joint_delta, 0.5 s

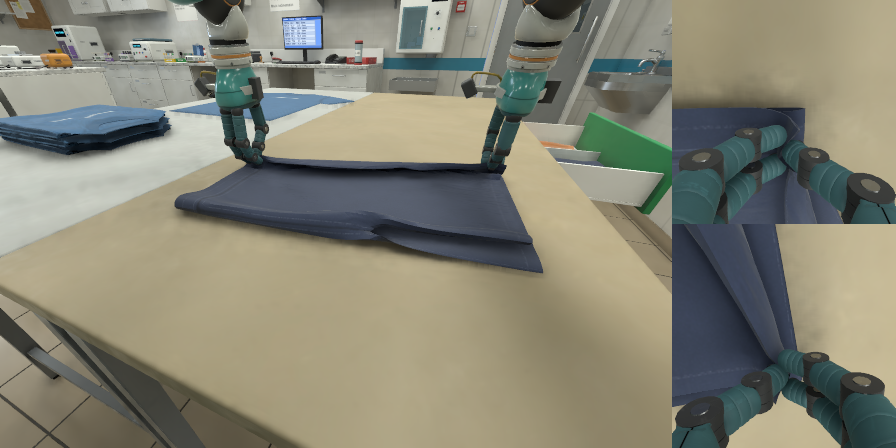R joints 105 27 -100 30 107 -67 34, 707 -156 231, 18 -3 -98, 97 -16 18, 0, tips 0 -6 146, 12 4 147, -12 5 147. L joints 101 54 -95 61 -77 67 17, 639 283 228, 9 -1 -100, 98 -16 9, 0, tips 0 7 146, 12 -6 148, -12 -5 148. Torso joints 441. Base. Head 13 33. Camera 191 20 391, 82 19 -54, 22 -97 0

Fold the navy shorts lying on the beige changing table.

R485465507429500501464500t500526484i500479489m500481490 L494485501476499494491500t500473484i500521489m500521489 B500500500
